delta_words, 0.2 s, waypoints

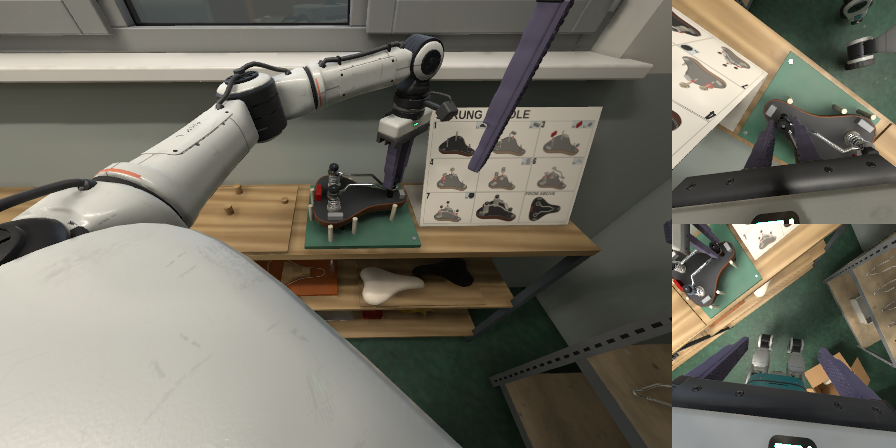R 194 113 152, 0 100 0, 75 0 -67, 128. L 148 344 483, 0 100 0, -73 0 -69, 30. Base. Camera 465, 0 73 69, 100 0 0

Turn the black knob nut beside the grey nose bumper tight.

R right 0 L up 3 away 1 ccw 16 B500500500
